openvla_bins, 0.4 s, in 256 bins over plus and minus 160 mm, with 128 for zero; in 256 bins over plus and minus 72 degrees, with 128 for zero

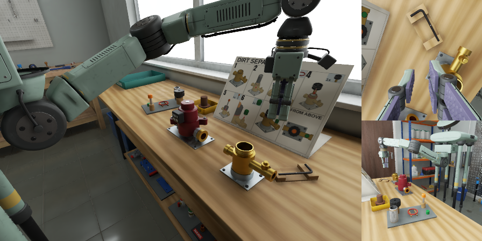R 256 -25 466, 7 89 44, -50 41 -76, 20. Base. Camera 390, -7 -89 -45

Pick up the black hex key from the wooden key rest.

179 177 111 125 90 109 43 128 128 128
